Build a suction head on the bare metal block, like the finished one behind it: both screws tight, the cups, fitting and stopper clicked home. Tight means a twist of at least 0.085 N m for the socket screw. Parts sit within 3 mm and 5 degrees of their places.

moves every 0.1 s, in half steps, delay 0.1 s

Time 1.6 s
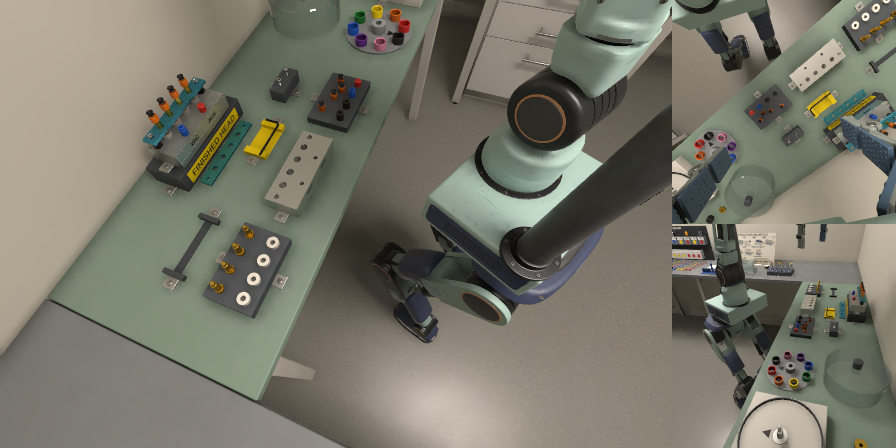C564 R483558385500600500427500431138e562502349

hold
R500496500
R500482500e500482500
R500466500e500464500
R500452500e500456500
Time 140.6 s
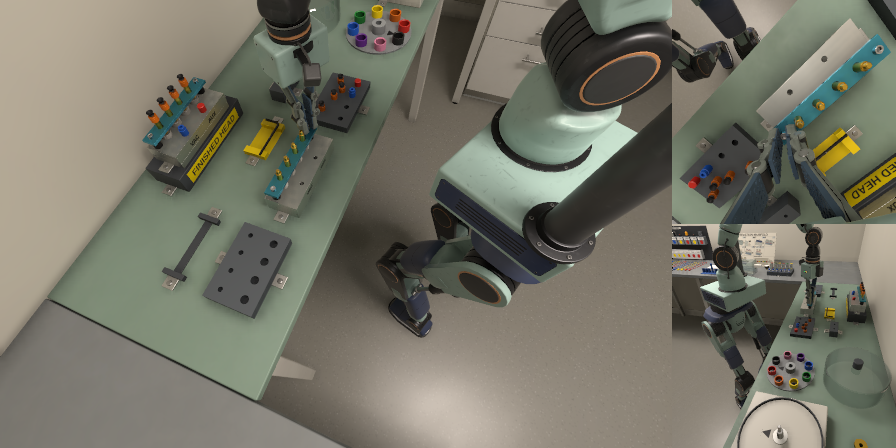C564 R478624367500600500416500446008e534490344

R499500502500612500500
R499500502500612500500
R499500502500612500500
R499500502500612500500e489508468
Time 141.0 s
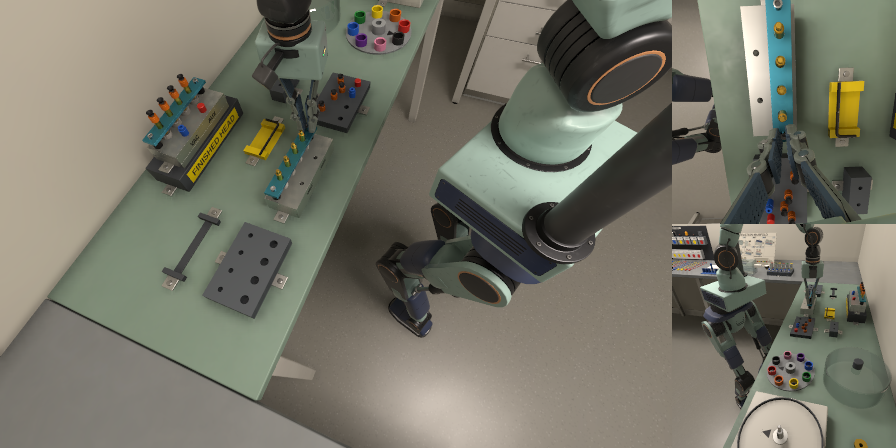C564 R478624367500600500404500527008e532491339

R499500502500612500500
R499500502500604500510
R499500502500566500505
hold
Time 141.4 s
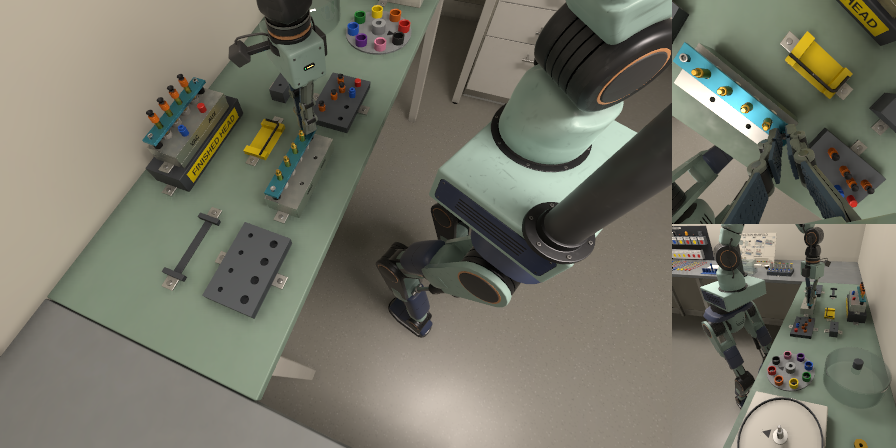C564 R477624367500600500454500589009e530492333

hold
hold
hold
R500476500500500500500
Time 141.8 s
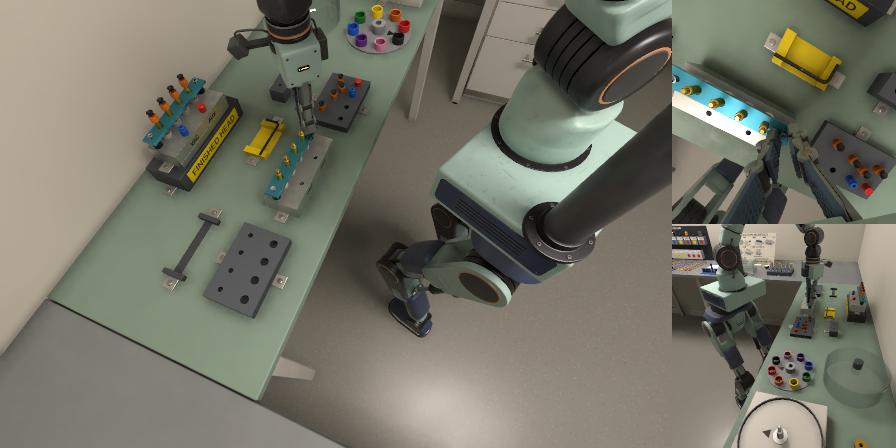C564 R477624368500600500463500593013e530493332

R500456500500492500500
R500466500500454500500
R500490500500412500500
R500502500500392500500
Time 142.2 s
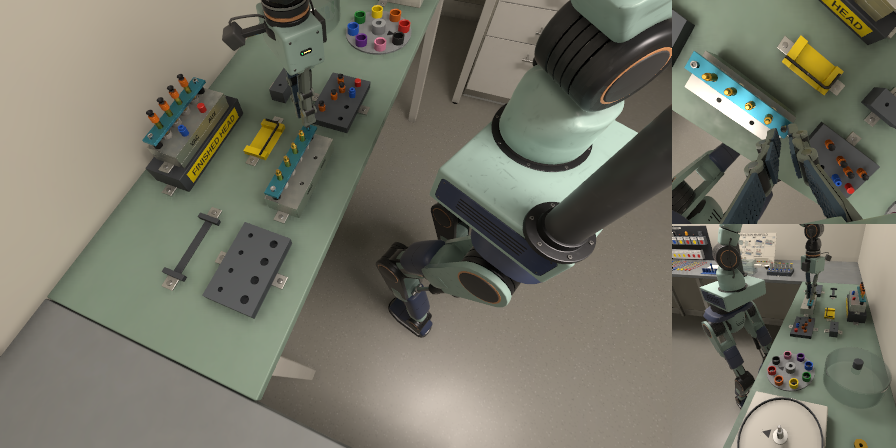C564 R477617367500600500443500582013e535490333

R502502501500388500500
R500500500502388501500
R500500500500388500500
R500500500500388500500
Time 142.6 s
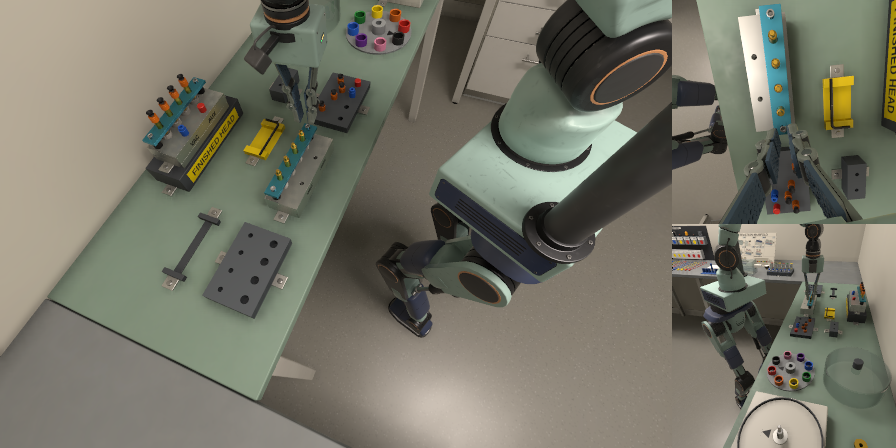C564 R477618367500600500401500512013e536489339

R500500500500390500500
R500500500500388500500
R500500500500388500500
R500500500500390500500e504500509
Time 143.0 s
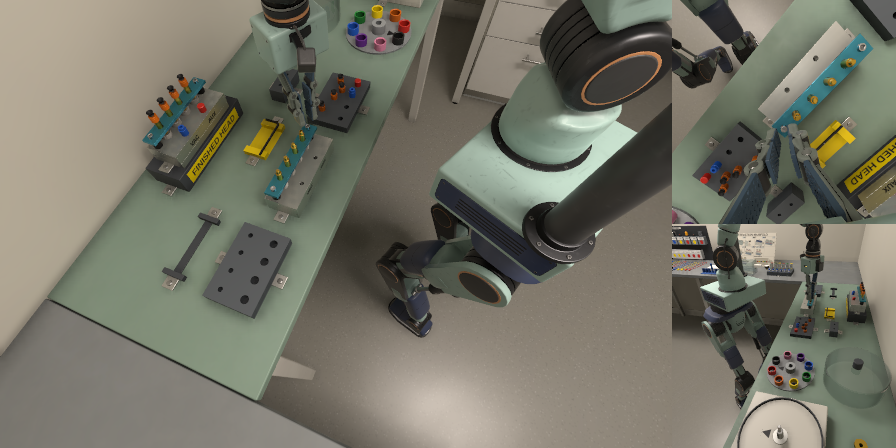C564 R478618367500600500425500434013e538488343

R500500500502388501500
R501500498502388501500
R500500500500388500500
R500500500500388500500
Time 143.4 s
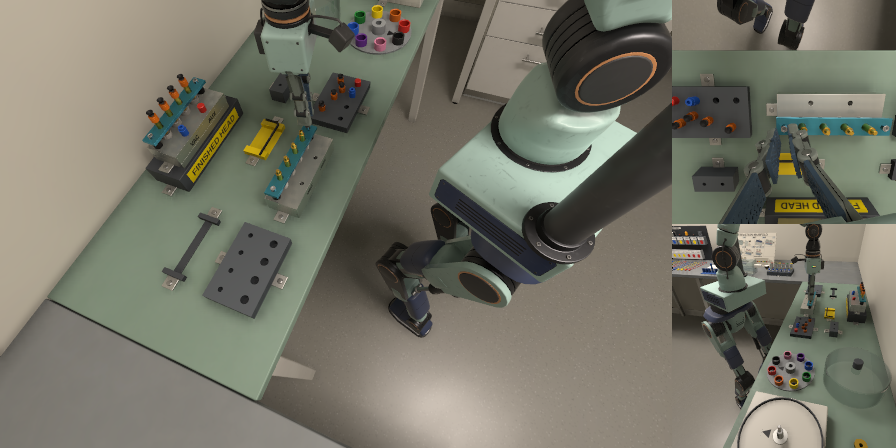C564 R478618367500600500498500400013e539488346

R500500500500388500500
R500500500500390500500
R500500500500390500500
R500500500502388501500
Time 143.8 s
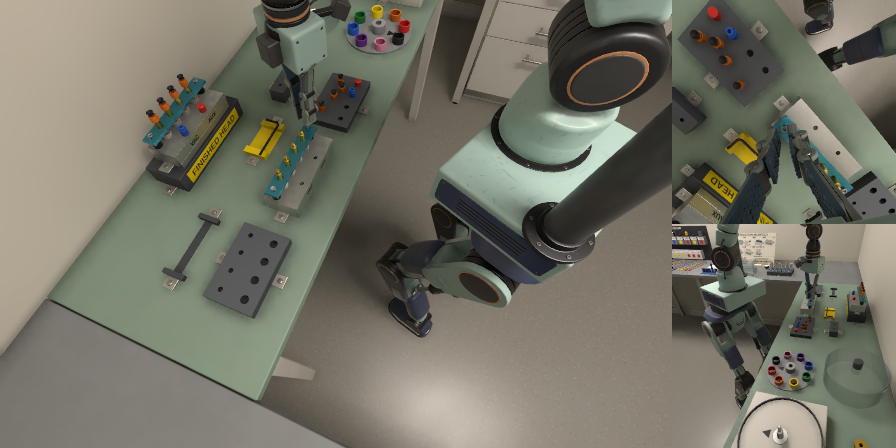C564 R477618367500600500573500431013e540488350

R500500500502388501500
R500500500501390498500
R500500500501388498500
R500500500500388500500
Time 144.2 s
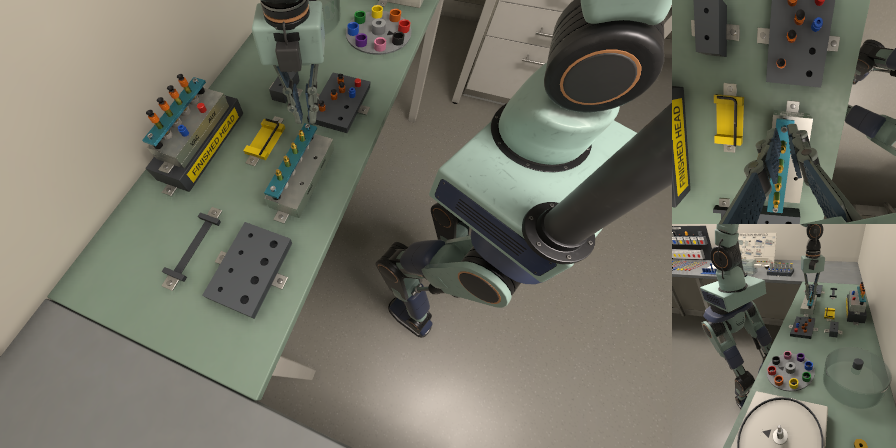C564 R477618367501600500600499509013e541488353

R502500501500390500500e504500509
R502500501500388500500
R501504498500394500500
R500518500500434500500
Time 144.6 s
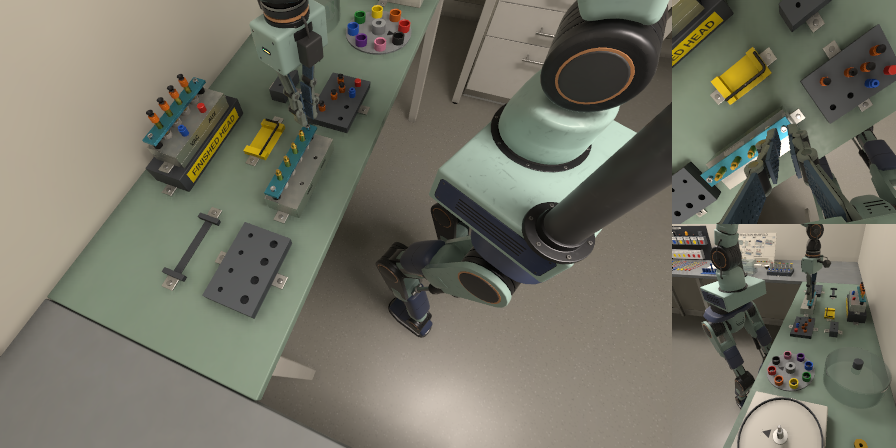C564 R478618367500600500561500580013e541488356

R500530500
R498530499
R500520500499500502487
R500508500
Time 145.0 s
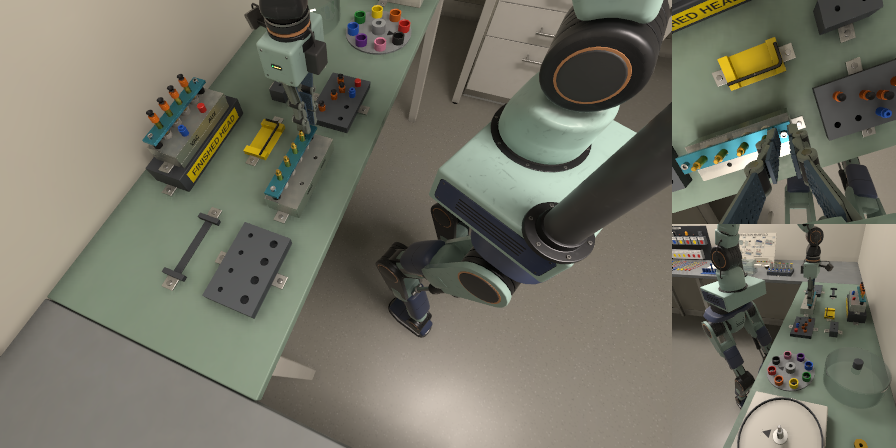C564 R478623367500600500545500590013e538490359

hold
R500500500
hold
hold
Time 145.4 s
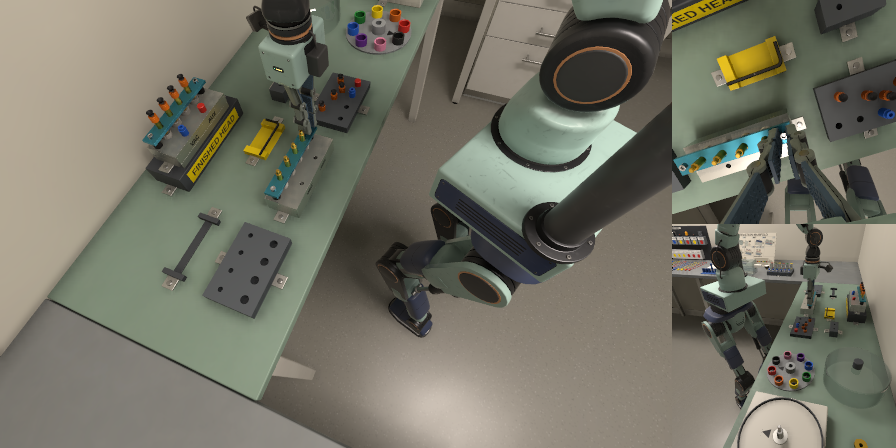C564 R478624367500600500544500590009e538490359

hold
hold
R500500500500546500500
R500500500500594500500
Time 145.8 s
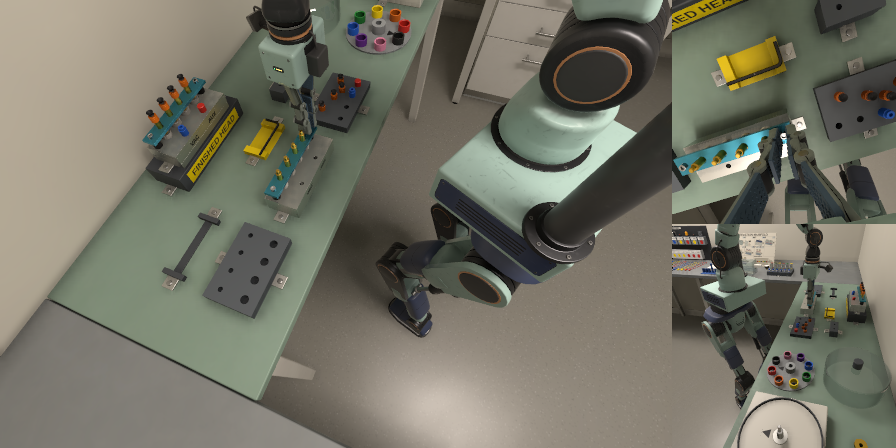C564 R478624367500600500548500588008e538490359

R500500500500612500500
R500500500500610500500
R500500500498610499500
R499500502498612499500e493500475
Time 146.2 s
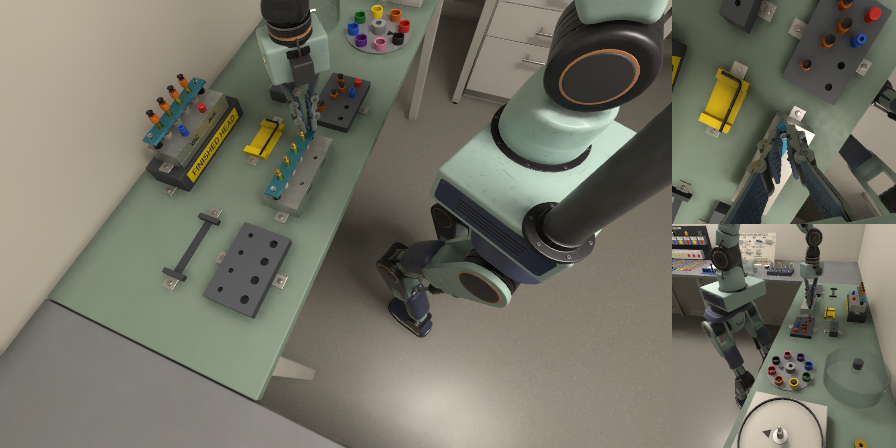C564 R478624367500600500597500525008e537490355

R499500502500612500500
R500500500500612500500
R500500500500612500500
R500500500500610500500
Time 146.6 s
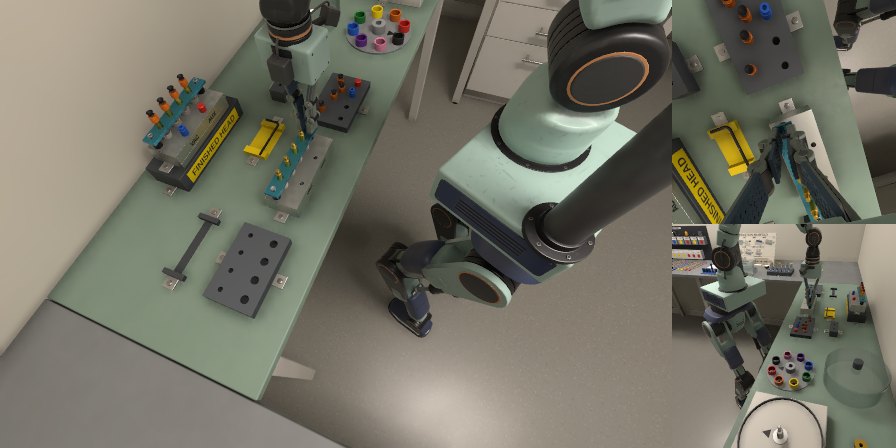C564 R478624367500600500583500444008e536490351

R500500500500610500500
R502500501498612499500
R502500501498612499500
R502500501500612500500e491502472
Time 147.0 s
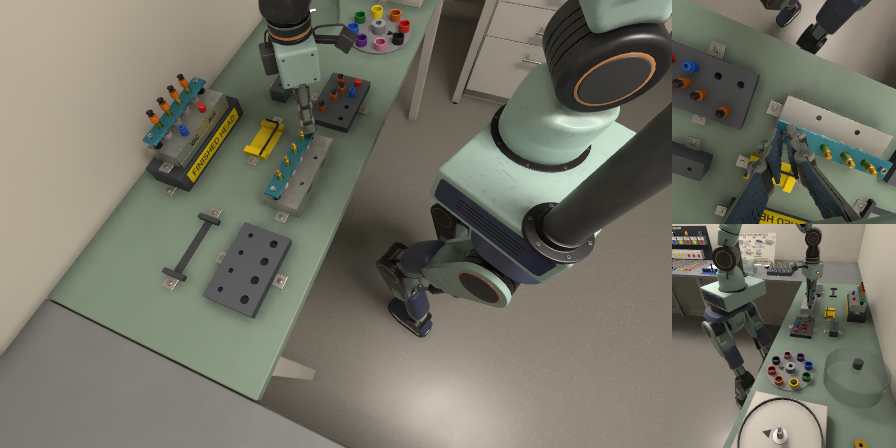C564 R478624367500600500514500401008e535490347

R500500500500610500500
R500500500498612499500
R500500500498612499500
R500500500500612500500
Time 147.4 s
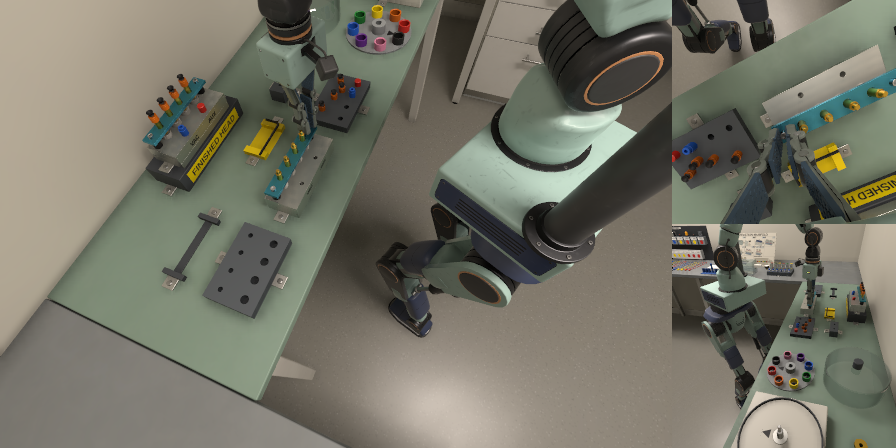C564 R478624367500600500436500423008e533490341

R500498500500612500500
R500498500500610500500e491506468
R500500500500610500500
R500500500500610500500
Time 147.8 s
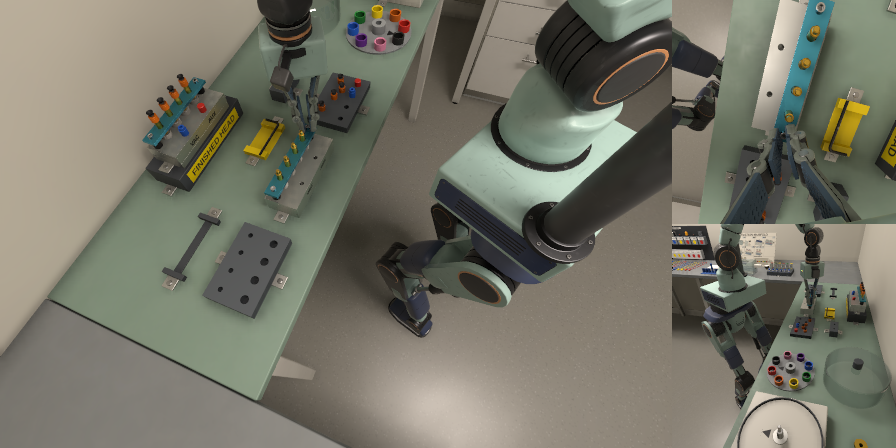C564 R478624367500600500400500496008e531492336

R500500500500612500500
R500500500500610500500
R500500500498612499500
R500498500498606499510e487516461
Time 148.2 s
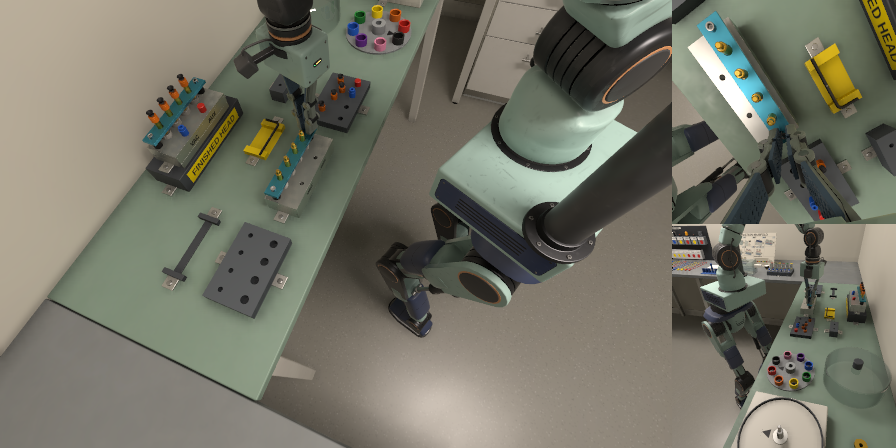C564 R478624367500600500430500571008e529493329

R500498500500564500505
R500498500502522501500
hold
R499502502
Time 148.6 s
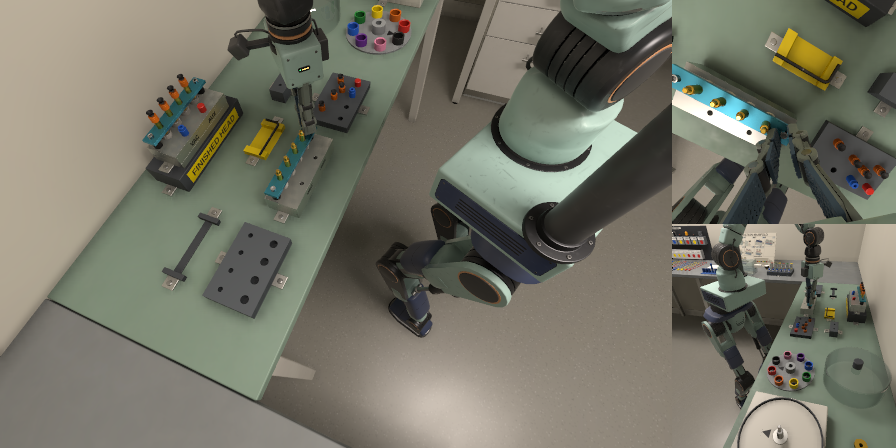C564 R478624367500600500463500593013e528495324

hold
hold
hold
R500476500
R500456500500494500500
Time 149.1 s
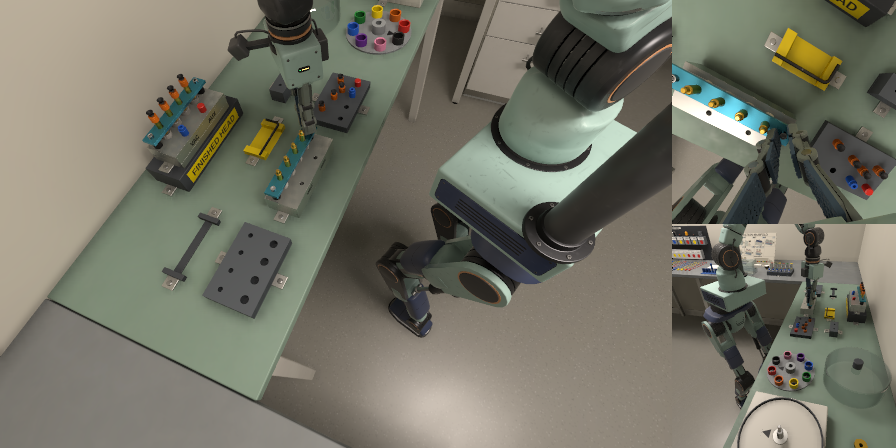C564 R477624367500600500463500593013e527496324

R502466499500454500500
R500490500501412498500
R499500502501392498500
R500500500500390500500
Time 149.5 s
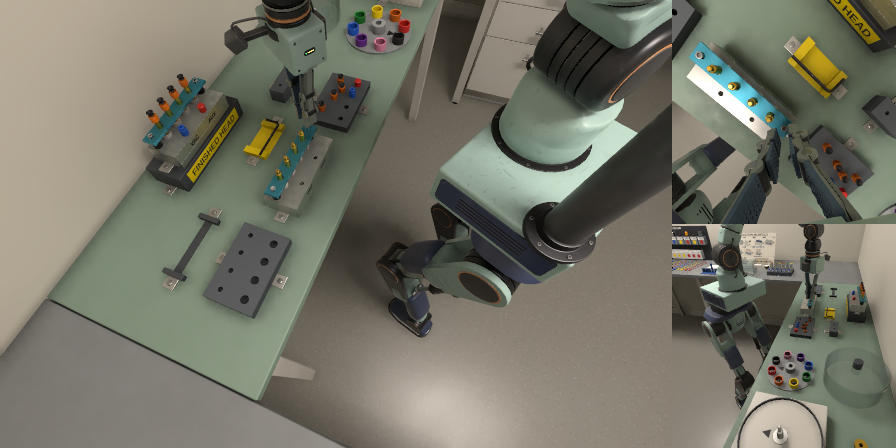C564 R478618367500600500434500575013e533492327

R501500498500388500500
R500500500500388500500
R498500499500388500500
R500498500500388500500
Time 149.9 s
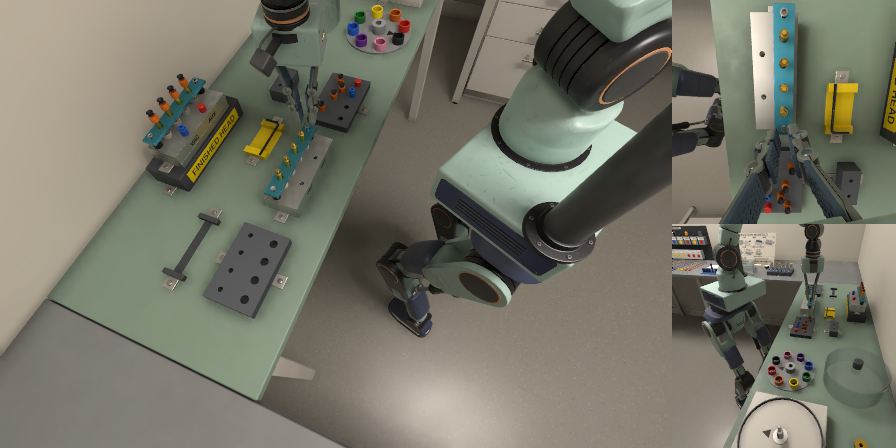C564 R477618367500600500400500502013e535490334

R502500501500388500500
R500500500500390500500e506498516
R500500500500390500500
R500500500500388500500
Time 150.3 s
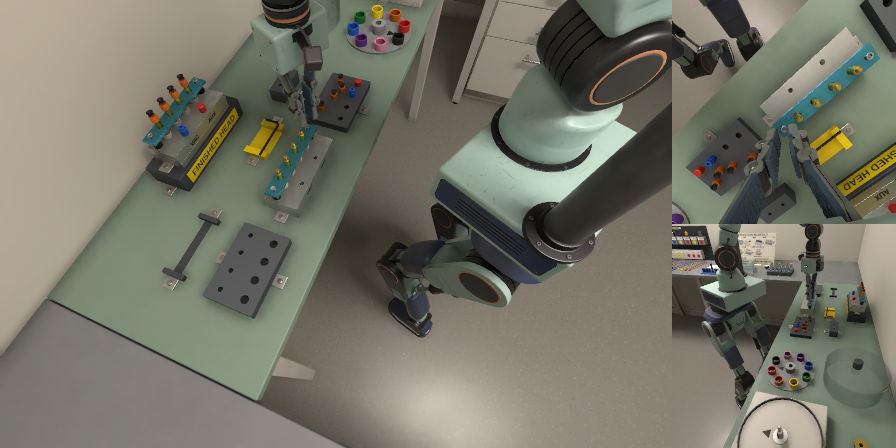C564 R478618367500600500432500427013e537489339

R500500500500390500500
R500500500500390500500
R500500500500388500500
R500500500500388500500
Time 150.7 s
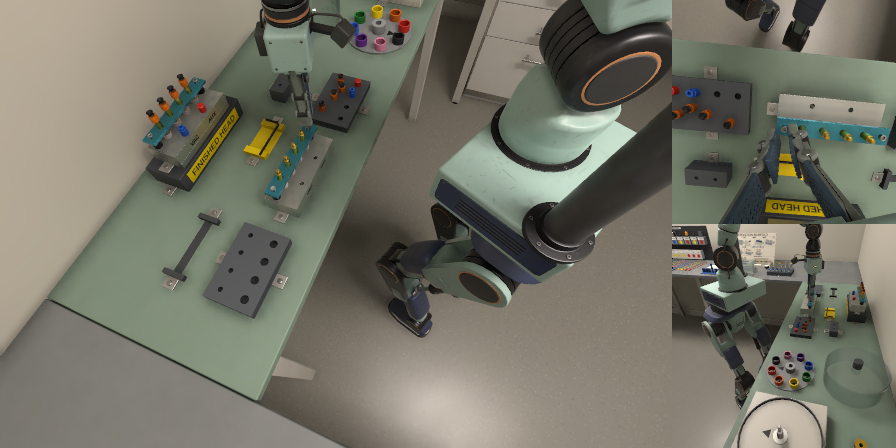C564 R478618367500600500508500400013e538488344

R500500500500388500500
R500500500502388501500e504498509
R500500500502390501500
R501500498500388500500
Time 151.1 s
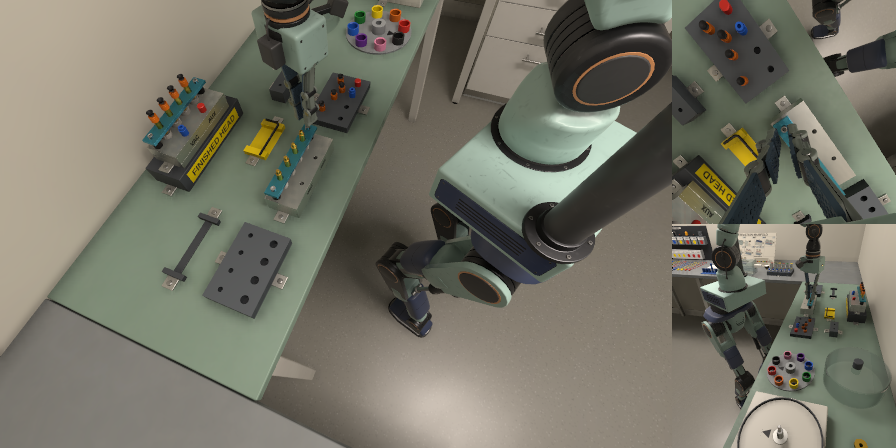C564 R478618367500600500580500440013e539488347

R500500500500388500500
R500500500500388500500
R500500500500388500500
R500500500500388500500
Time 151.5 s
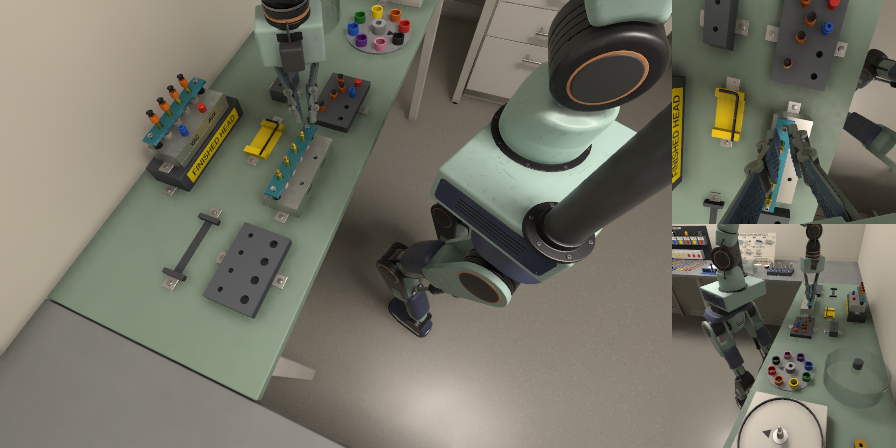C564 R478618367500600500598500519013e540488351

R500500500500388500500
R500504500500396500500e500502508
R500518500500434500500
R500532500500476500500
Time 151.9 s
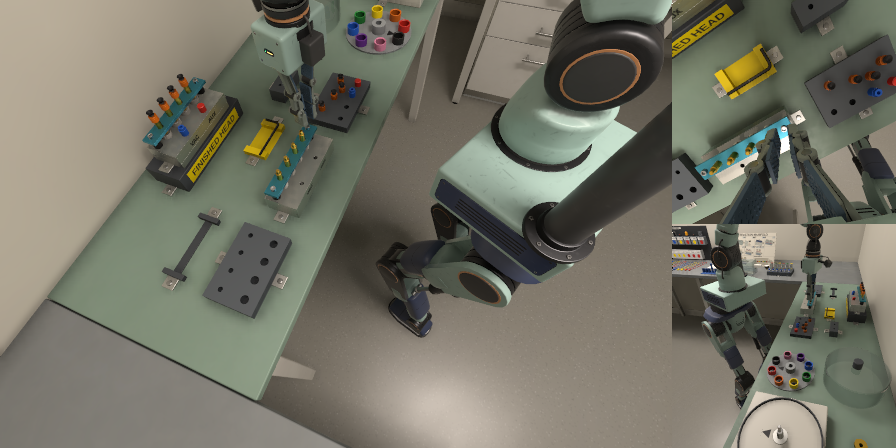C564 R478618367500600500553500585013e540488354

R500530500
R500520500502500501487
hold
R500502500500502500500
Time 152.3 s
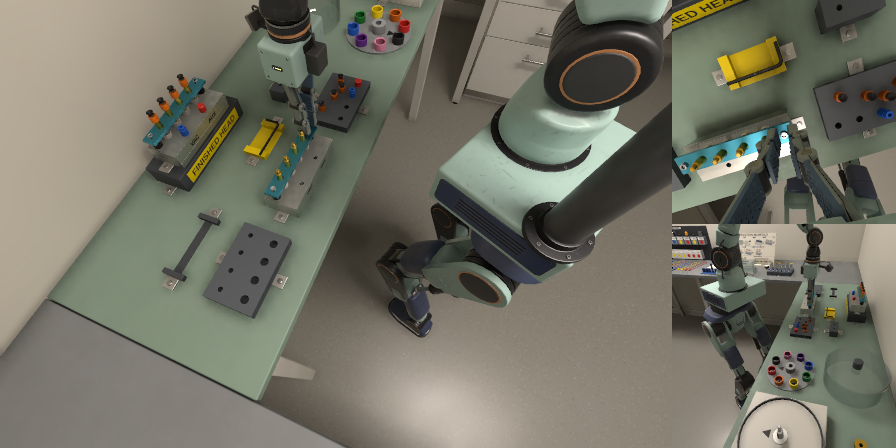C564 R478624367500600500544500590013e537490355

hold
hold
hold
hold
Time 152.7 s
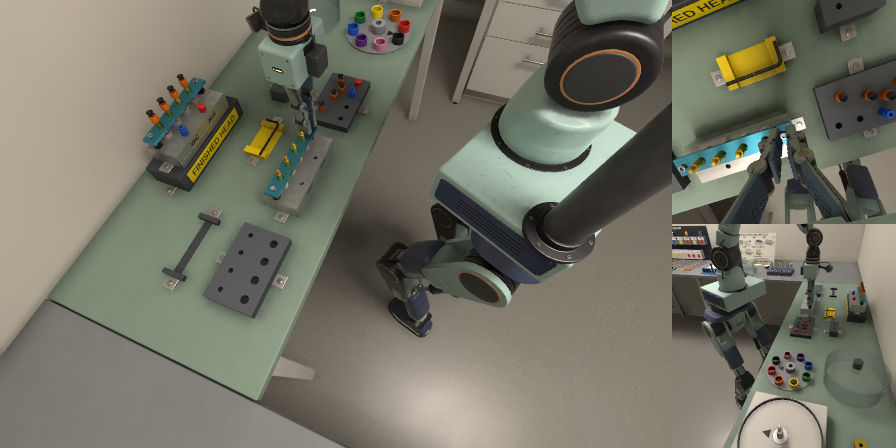C564 R478624367500600500545500589008e536490355

hold
R500500500500546500500
R500500500499592502500
R500500500500610500500
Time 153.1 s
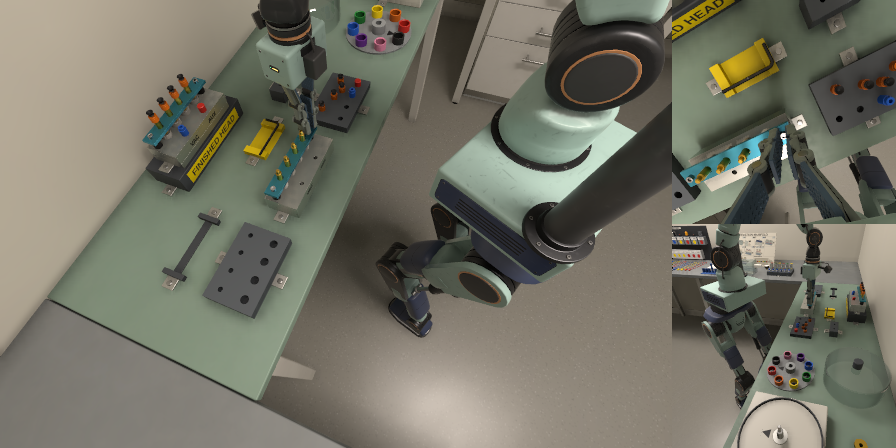C564 R478624367500600500564500577007e536490354

R500500500500610500500
R500500500500614500500
R500500500500612500500e493500475
R500500500500612500500
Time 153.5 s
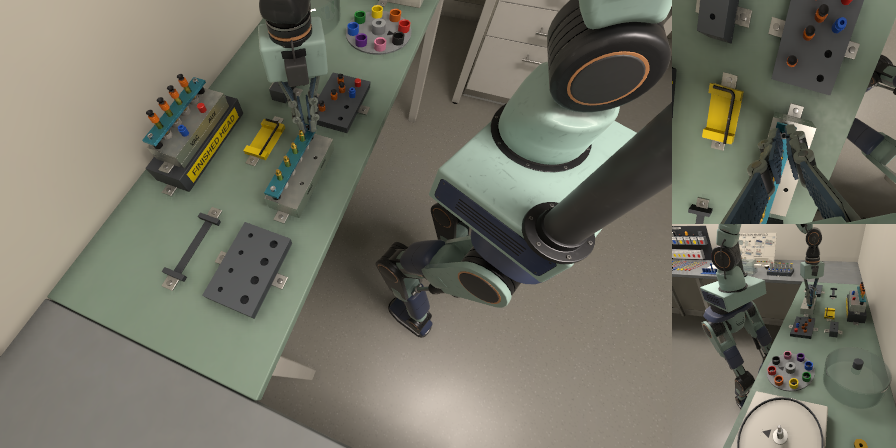C564 R478624367500600500600500504007e535490351

R500500500500612500500
R500500500500612500500
R500500500498612499500
R500500500498612499500e493502475
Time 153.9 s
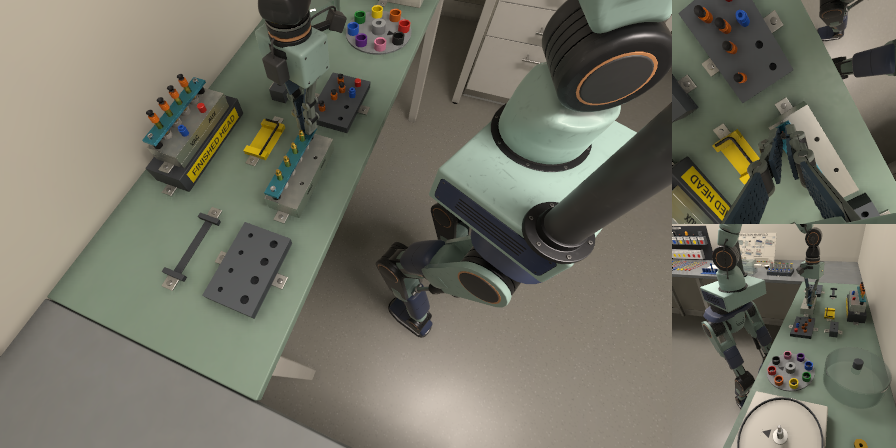C564 R478624367500600500570500428007e534490346

R502500501500610500500
R502500501500612500500
R502500501500612500500
R502500501500612500500
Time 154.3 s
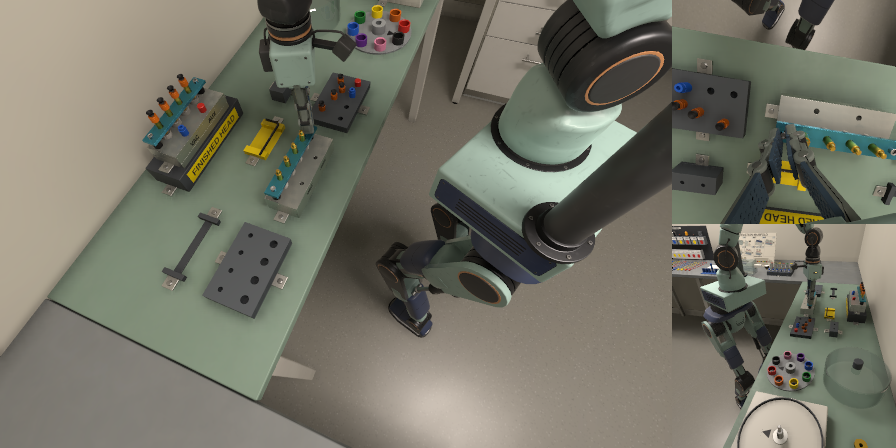C564 R477624367500600500494500400007e533491341

R502500501500612500500e490506470
R500500500498612499500
R500500500498610499500
R500500500500610500500
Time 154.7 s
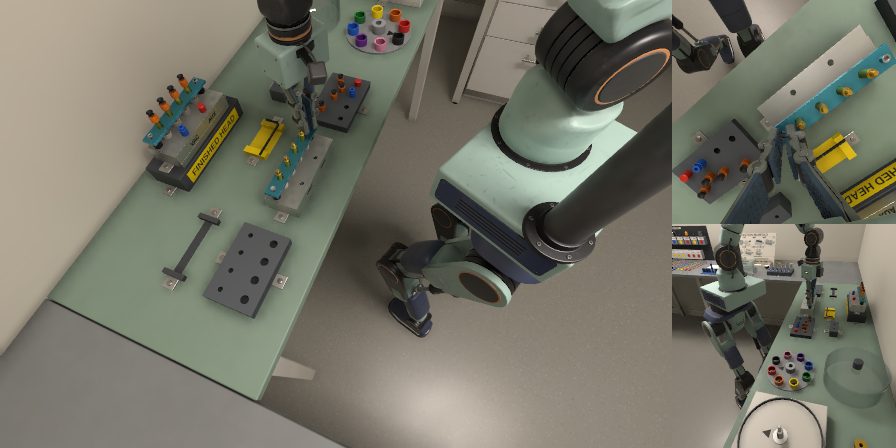C564 R477624367500600500421500438007e531492335

R500500500500612500500e490512462
R500500500500612500500
R500500500501610498500
R500500500501610498500
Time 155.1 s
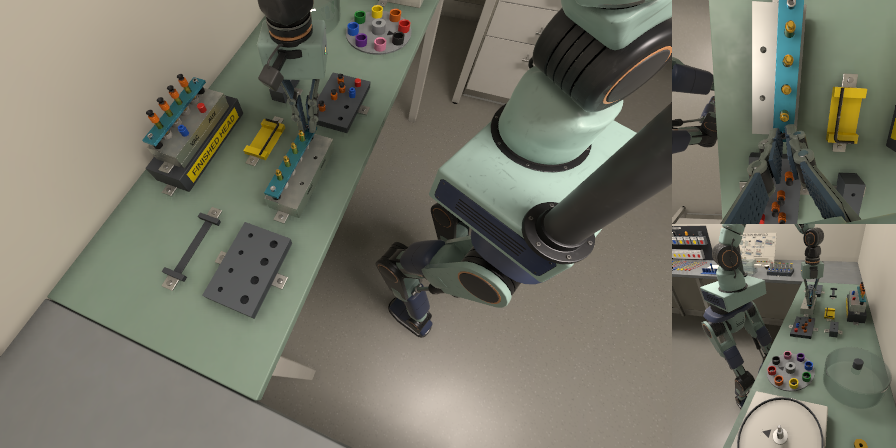C564 R478624367500600500401500517007e529494328

R500500500500612500500
R500500500500612500500e482522453
R500500500500602500510
R500500500501564498506
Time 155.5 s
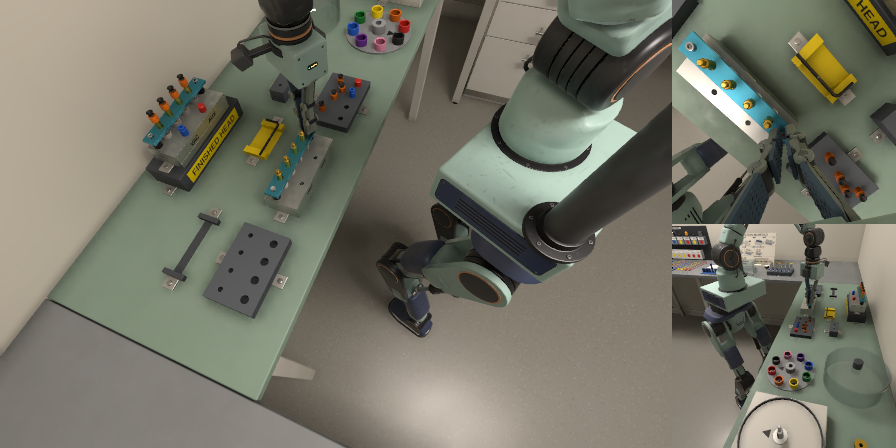C564 R478624367500600500446500584008e525498319

R500500500501524498500
R499502502500504500500
hold
hold
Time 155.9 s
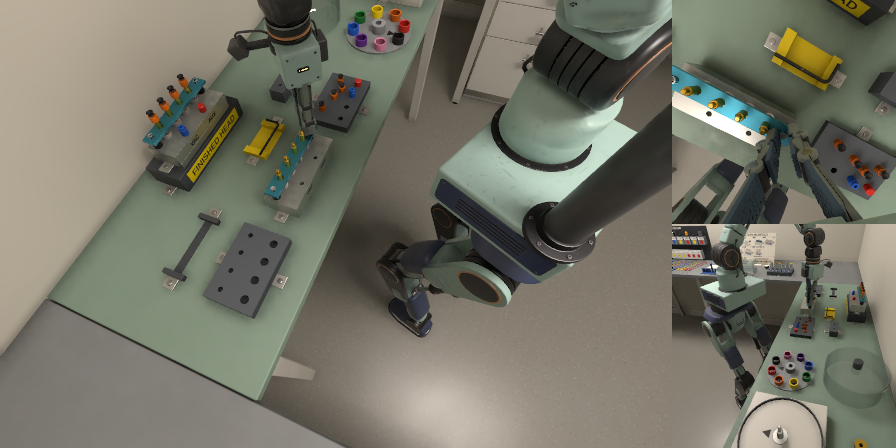C564 R477624367500600500464500593014e524500316

hold
R500474500
R500454500500492500500
R502464499500454500500
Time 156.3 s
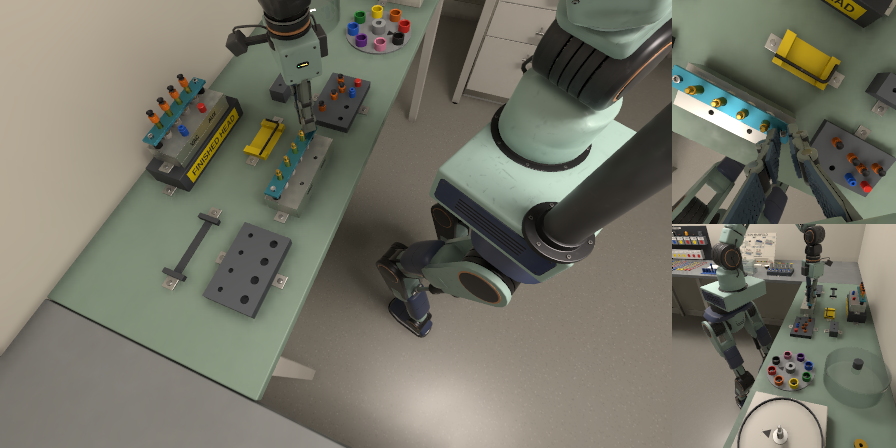C564 R477620368500600500463500593014e525499316

R500488500500412500500
R499500502500392500500
R500500500502388501500e515484536
R501500498502388501500
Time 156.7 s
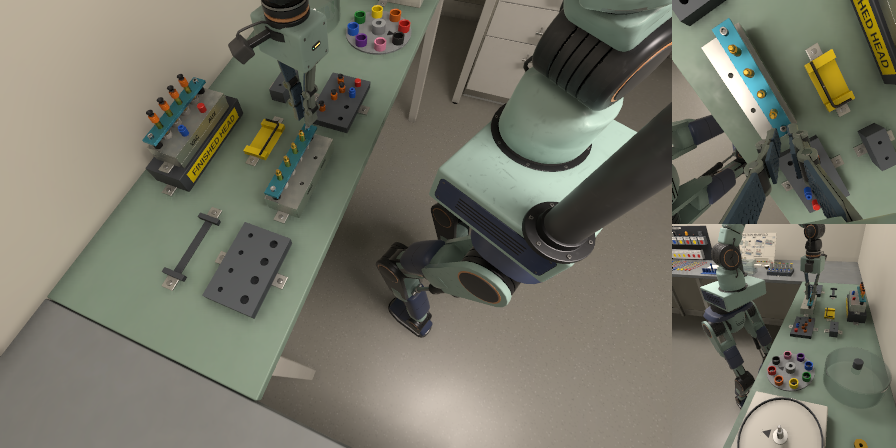C564 R478618368500600500414500552014e531494323

R501500498500388500500
R499500502500390500500
R499500502500388500500
R500500500500390500500
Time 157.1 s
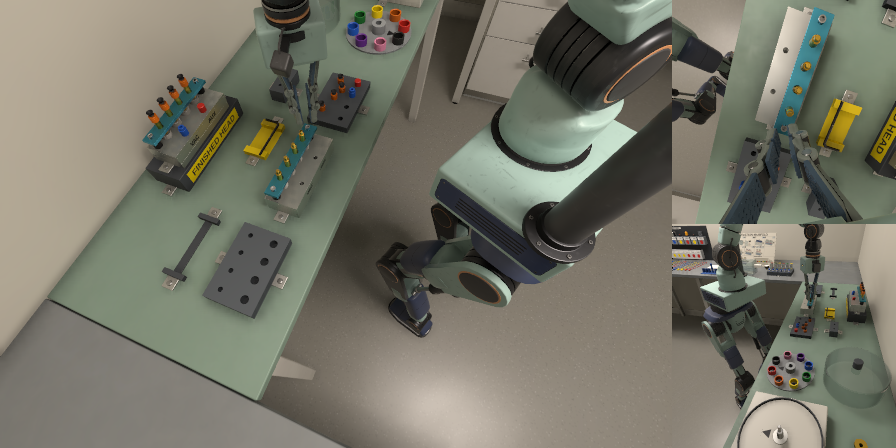C564 R478618367500600500404500471014e534491330

R500500500500388500500e508496523
R500498500500388500500
R501500498500388500500
R500500500500390500500
